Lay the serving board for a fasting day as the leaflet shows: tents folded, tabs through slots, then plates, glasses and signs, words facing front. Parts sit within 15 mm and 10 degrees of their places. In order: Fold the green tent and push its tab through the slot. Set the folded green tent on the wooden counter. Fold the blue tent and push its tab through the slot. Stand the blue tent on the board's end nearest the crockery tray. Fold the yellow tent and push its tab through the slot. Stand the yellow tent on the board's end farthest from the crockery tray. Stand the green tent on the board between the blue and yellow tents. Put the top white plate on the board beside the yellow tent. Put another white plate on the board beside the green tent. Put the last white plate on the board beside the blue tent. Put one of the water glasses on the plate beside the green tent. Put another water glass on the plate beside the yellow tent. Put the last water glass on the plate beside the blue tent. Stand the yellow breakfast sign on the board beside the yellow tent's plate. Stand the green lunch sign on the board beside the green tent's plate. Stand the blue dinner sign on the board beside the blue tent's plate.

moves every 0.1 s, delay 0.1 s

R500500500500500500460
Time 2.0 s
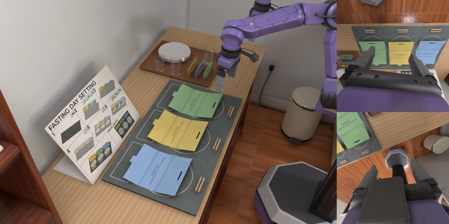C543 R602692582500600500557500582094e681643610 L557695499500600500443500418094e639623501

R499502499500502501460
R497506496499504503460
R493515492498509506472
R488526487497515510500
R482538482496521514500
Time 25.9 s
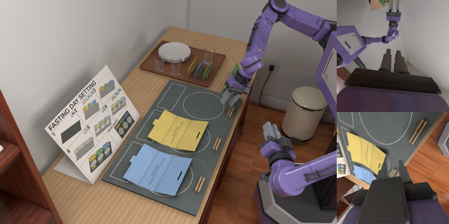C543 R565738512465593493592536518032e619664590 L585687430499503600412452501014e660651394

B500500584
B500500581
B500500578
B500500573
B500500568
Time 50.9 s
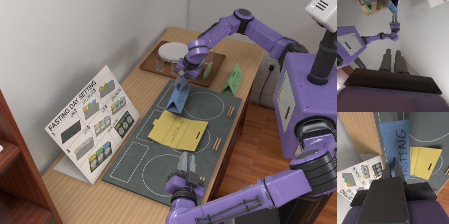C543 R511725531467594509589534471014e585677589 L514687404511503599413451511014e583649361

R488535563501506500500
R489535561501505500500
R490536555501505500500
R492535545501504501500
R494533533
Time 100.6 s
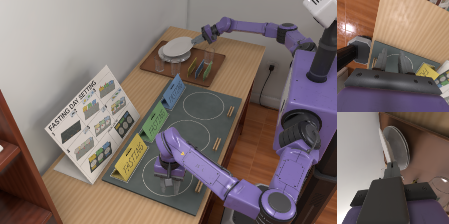C543 R537747659416554504554584497004e648702606 L502733403501599489403503525032e567685356

R502484500
hold
R500495500
hold
hold
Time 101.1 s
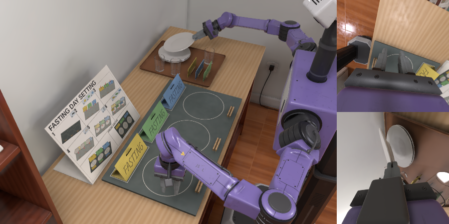C543 R538741659416554504554584497004e650700606 L502733403501599489403503525032e567685356

R500498499
hold
hold
R500498500500500502500
hold
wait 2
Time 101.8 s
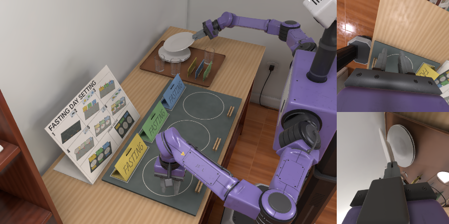C543 R538740659415553504553585497004e650700606 L502733403501599489403503525032e567685356

R499497494500499501500
R498495486500498501500
R496490472500495501500
R495485459500493501500
R492480445500490501500
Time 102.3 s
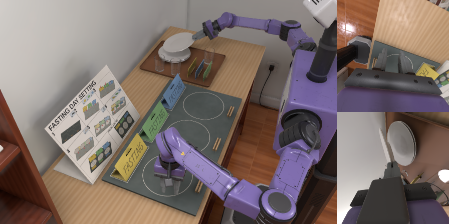C543 R537739656415553502553585498004e652699606 L502733403501599489403503525032e567685356

R490478435500489501500
R489479428500487501500
R490481425500487501500
R489485424500486501500
R489489423500486501500
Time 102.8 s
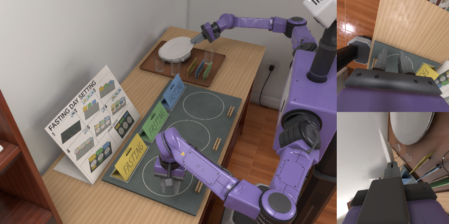C543 R533732631416553490553585506004e657695606 L502733403501599489403503525032e567685356

R489493422499486501500
R489494422499486501500e493506500
R489495422499486501500e491510500
R490495422499486501500e487512500
R490495422500486502500e481511500
